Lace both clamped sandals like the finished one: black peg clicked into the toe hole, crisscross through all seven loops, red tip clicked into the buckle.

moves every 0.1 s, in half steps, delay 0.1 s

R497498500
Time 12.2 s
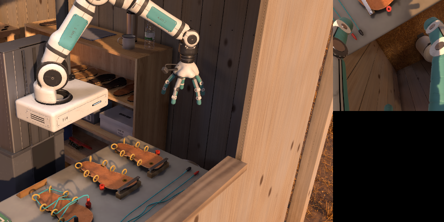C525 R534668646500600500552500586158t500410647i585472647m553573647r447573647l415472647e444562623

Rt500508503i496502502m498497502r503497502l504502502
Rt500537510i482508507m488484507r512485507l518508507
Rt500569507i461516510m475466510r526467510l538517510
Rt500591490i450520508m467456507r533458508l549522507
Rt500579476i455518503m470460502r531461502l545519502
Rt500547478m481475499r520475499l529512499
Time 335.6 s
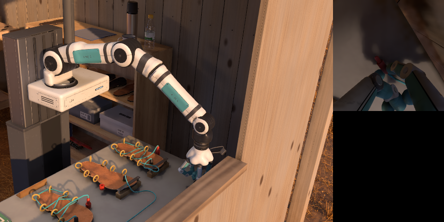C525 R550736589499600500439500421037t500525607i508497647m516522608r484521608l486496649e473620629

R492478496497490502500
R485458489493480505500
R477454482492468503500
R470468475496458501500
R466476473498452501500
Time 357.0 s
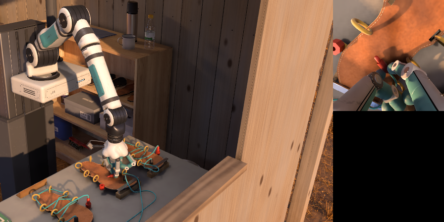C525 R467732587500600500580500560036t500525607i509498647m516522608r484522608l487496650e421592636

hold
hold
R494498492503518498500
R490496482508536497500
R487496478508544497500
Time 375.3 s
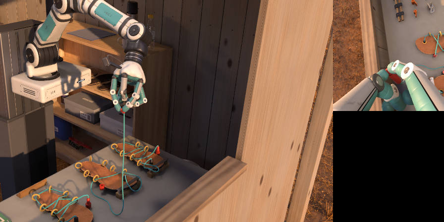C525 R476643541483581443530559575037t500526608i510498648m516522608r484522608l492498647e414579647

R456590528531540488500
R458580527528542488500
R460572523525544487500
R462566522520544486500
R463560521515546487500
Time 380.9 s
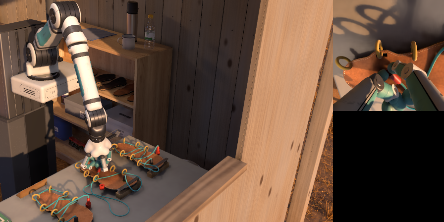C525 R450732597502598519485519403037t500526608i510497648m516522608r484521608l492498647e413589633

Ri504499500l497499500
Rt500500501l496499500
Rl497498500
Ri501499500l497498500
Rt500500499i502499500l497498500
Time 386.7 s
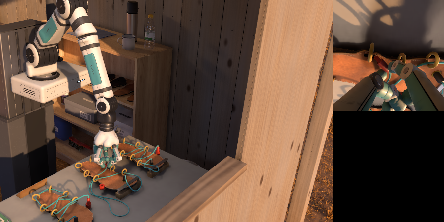C525 R457730597501598481524482405036t500525607i510497649m516522608r484522608l489497648e417582645

R506504508509482523500
R509506509511478529500
R508508511508476529500
R505504511502476523500
R504500512495476521500
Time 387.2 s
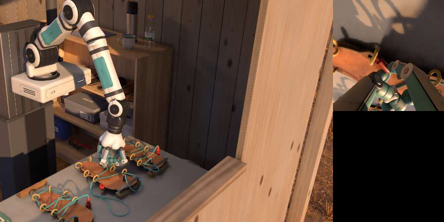C525 R459732599482597486545495411036t500525607i510497649m516522608r484522608l489497648e424588645

R501500512491474519500
R502502513489474515500
R500502514489476515500
R500500514489476515500
R498502514489474512500
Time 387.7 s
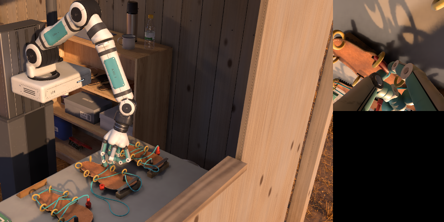C525 R460732602472592471565496424036t500525607i510497649m516522608r484522608l489497648e430589650

R493502515490472510500
R492502516490472510500
R492502516491474509500
R494500509493484505500
hold
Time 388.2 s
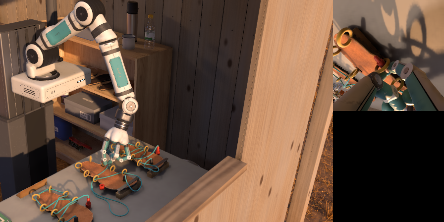C525 R458733605473586458581497441036t500525607i510497649m516522608r484522608l489497648e432589655

hold
R497500500
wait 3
R496500498
hold
hold
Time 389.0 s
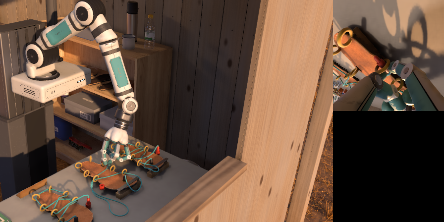C525 R458733605473586457581496441036t500525607i510497649m516522608r484522608l489497648e433589655

hold
Rt500500502i504499500l496499500
hold
Rt500500499
hold
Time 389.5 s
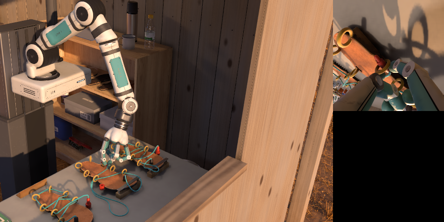C525 R458733605473586457581496441037t500525608i514496649m516522608r484522608l486496648e433589655

Ri501499500l499499500
Ri502499500l499499499
Ri503498500
Rt500500501
Ri501499499
Rt500500502i499500499
Rt500500502
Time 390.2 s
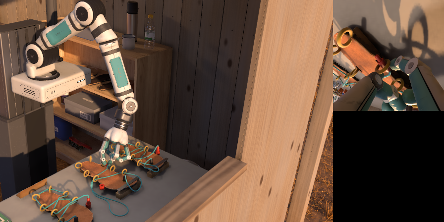C525 R458733605473586457581496441037t500525607i516495648m516522608r484522608l485496647e432589655

hold
R498496501t500500499
R501486504499502506500
R504478509498504511500t500500498
R497480517493504507500t500500499i499500499
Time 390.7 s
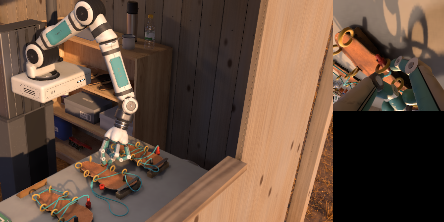C525 R458731606470585457580498440037t500525607i516495648m516522608r484522608l485496647e433589656

R484488523486502500500
R474500523485506496500t500500501i500500499
R474510518487510495500t500500502
R479518505493508497500t500500502
R487520492t500500502
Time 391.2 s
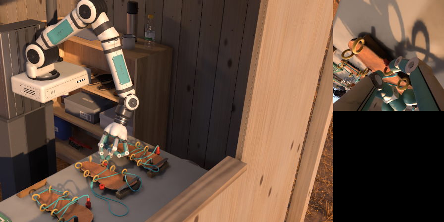C525 R454731611468580450577491436037t500525607i515495647m516522608r484522608l485495647e435589660

R489518488
R491512491t500500499
R494504495
R496500498
hold
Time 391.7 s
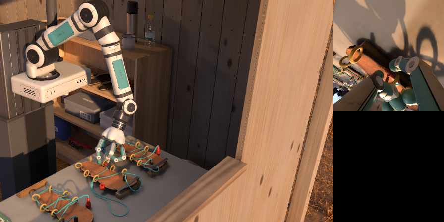C525 R453735609467580450576491436037t500525607i515495647m516522608r484522608l485495647e436591658

hold
Rt500500501i497501500l504501500
hold
Rt500500502i497501500
Ri497501500l504501500
Ri497501500l504501500
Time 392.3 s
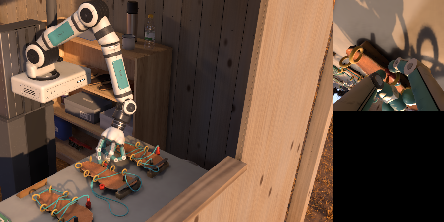C525 R453735609467580450576492436037t500526608i513496647m516522608r484522608l488496647e435591658

Rt500499499i497501500l504501499
Ri497501500
Ri497501500l504501498
Rt500500499l506501497
Ri496501499
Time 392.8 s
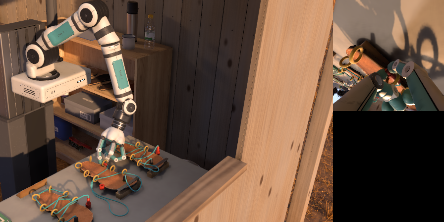C525 R453735609467580450576492436037t500525607i511497648m516522608r484522608l491497647e435591658

Rt500500501i495501498l507501497
Ri493501497
R497498500502500499500t500500502i492501496
R494496499510496498500
R490494497523492498500
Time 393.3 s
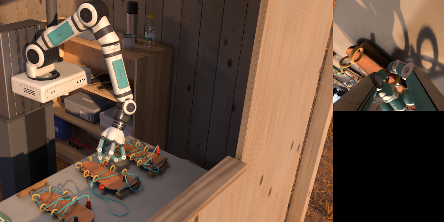C525 R453735609468581451577492436037t500525608i511497648m516522608r484522608l492498647e435591658

R488492496528490498500
R488492496528488498500
R489494498525486497500
R489494498523482498500
R489494495523480498500
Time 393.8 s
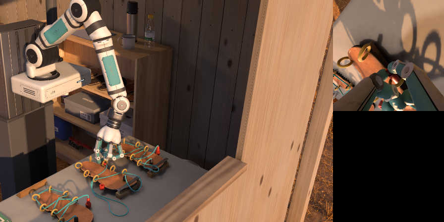C525 R450733609475592470584506447037t500525608i511497648m516522608r484522608l492498647e427585653

R489494495522480497500
R489494495520478498500
R491494494520476498500
R491496494519478499500
R493496493518478497500
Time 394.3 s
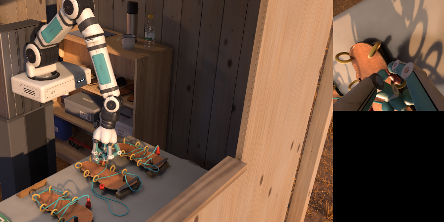C525 R448732608481597483593513466037t500525608i511497648m516522608r484522608l492498647e421583649

R493496493518476497500
R490496490516474499500
R490498490516474499500
R490498490516476499500
R484492492512480499500
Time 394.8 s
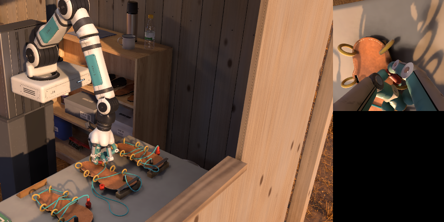C525 R447732606485599494598514490037t500525608i511497648m516522608r484522608l492498647e418583645

R475484493507484500500
R472482495507486500500
R469482495508488501500
R462486495504492502500
R455488495
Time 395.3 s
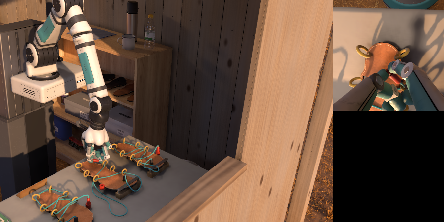C525 R439728604485599499599515503037t500525608i511497648m516522608r484522608l492498647e412580644

R449490497
R453492496500498500500
R476496490500486500500
R501500484500476500500
R513502484500470500500
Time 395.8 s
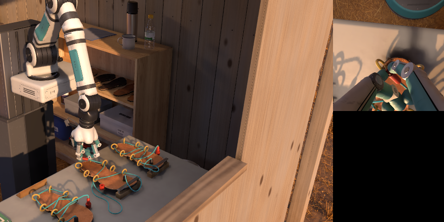C525 R432727602485599498598515512037t500525608i511497648m516522608r484521608l492498647e408578644

R515502482500468500500
R512502482500468500500
R513502484500470500500
R519508489498470501500
R525512497496472505500
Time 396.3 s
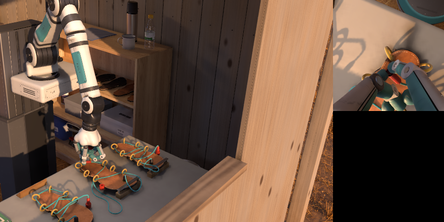C525 R436728597486599494592515537037t500525608i511497648m516522608r484522608l492498647e410579643

R528514502496472505500
R528514502496474505500
R517514503497484502500
R507512503500494500500
R501506502
